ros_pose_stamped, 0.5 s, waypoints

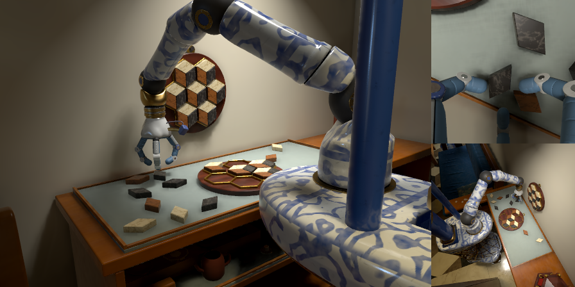R 575 190 48, -1 0 -100, -3 100 0, 47, tips 0 -32 133, 27 16 133, -27 16 133. Base. Camera -343 622 374, 79 -55 -25, -58 -82 -3
pose: {position: {x: 0.5754, y: 0.1904, z: 0.0479}, orientation: {x: 0.014, y: -1.000, z: -0.002, w: 0.003}}
gripper: {position: 0.0469}
thumb: {thumb_x: 0.0000, thumb_y: -0.0317, thumb_z: 0.1328}
index: {index_x: 0.0272, index_y: 0.0156, index_z: 0.1329}
middle: {middle_x: -0.0270, middle_y: 0.0157, middle_z: 0.1329}
base: {forward: 0.0000, left: 0.0000, turn_left: 0.000}

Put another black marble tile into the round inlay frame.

pose: {position: {x: 0.5790, y: 0.1875, z: 0.0157}, orientation: {x: -0.001, y: -1.000, z: -0.003, w: 0.002}}
gripper: {position: 0.0470}
thumb: {thumb_x: 0.0000, thumb_y: -0.0319, thumb_z: 0.1329}
index: {index_x: 0.0267, index_y: 0.0163, index_z: 0.1328}
middle: {middle_x: -0.0274, middle_y: 0.0154, middle_z: 0.1327}
base: {forward: 0.0001, left: 0.0000, turn_left: 0.000}
